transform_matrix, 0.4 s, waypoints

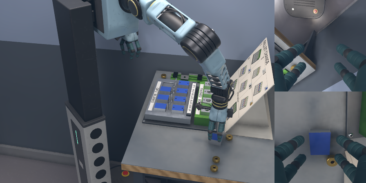R 269 -447 5, 0 0 -100, 79 62 0, 52, tips 18 -34 131, 19 34 131, -19 34 131, -19 -34 131. L 242 181 104, 0 0 -100, -8 100 0, 52, tips 19 34 131, 19 -34 131, -19 -34 131, -19 34 131. Base. Camera -548 -1219 922, 42 72 -55, 85 -52 -3
right matrix: -0.616 0.788 0.003 0.269 0.788 0.616 -0.002 -0.447 -0.003 0.001 -1.000 0.005; gripper: 0.052; thumb: 0.018 -0.034 0.131; index: 0.019 0.034 0.131; middle: -0.019 0.034 0.131; ring: -0.019 -0.034 0.131
left matrix: -0.997 -0.075 -0.002 0.242 -0.075 0.997 0.002 0.181 0.002 0.002 -1.000 0.104; gripper: 0.052; thumb: 0.019 0.034 0.131; index: 0.019 -0.034 0.131; middle: -0.019 -0.034 0.131; ring: -0.019 0.034 0.131
base: 0.000 0.000 0.000

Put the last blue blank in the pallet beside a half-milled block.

right matrix: -0.622 0.783 0.005 0.269 0.783 0.622 0.001 -0.446 -0.002 0.005 -1.000 -0.015; middle: -0.019 0.035 0.131
left matrix: -0.997 -0.075 -0.002 0.242 -0.075 0.997 0.001 0.181 0.002 0.001 -1.000 0.104
base: 0.000 0.000 0.001
